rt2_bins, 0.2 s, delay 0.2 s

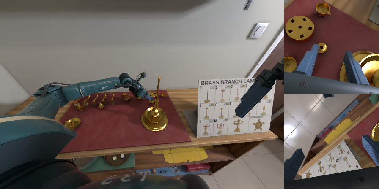R 320 -149 343, 0 0 -100, 0 100 0, 110. L 567 209 102, 53 -44 -72, -64 -77 0, 48. Base. Head 26 37. Camera 107 38 487, 72 35 -60, 44 -90 0

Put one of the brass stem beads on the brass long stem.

0 128 128 128 128 128 128 0 129 128 127 128 128 130 143 128 128 128 128 128
